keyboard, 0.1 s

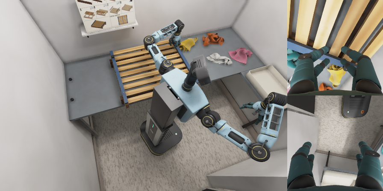R 738 930 364, 0 100 0, -53 0 85, 112, tips 19 -66 131, 19 66 131, -19 66 131, -19 -66 131. L 314 1044 1119, 0 100 0, -67 0 74, 28, tips 18 22 131, 19 -22 131, -19 -22 131, -19 22 132. Base. Camera 1245, 2 88 47, 100 -2 0

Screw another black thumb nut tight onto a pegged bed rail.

B -3 1 0.9
